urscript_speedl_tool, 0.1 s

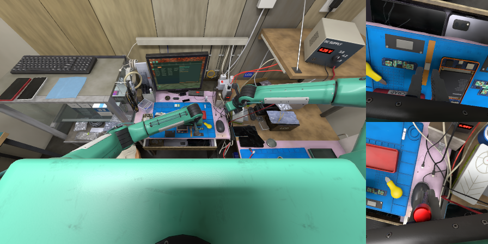R 275 627 436, -10 96 24, 92 0 38, 6. L 56 726 373, -1 100 9, -100 -1 0, 16. Base. Head 0 60. Camera 765, 0 87 50, 100 0 0

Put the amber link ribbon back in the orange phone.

speedl(in_tool([0.000, 0.000, 0.000, 0.00, 0.00, 0.00]), a=5) # right
rq_move(255) # right
speedl(in_tool([0.006, 0.001, 0.049, 0.00, 0.00, 0.00]), a=5) # left
rq_move(218) # left
set_base([0.000, 0.000, 0.00])
set_head([0.00, 0.00])
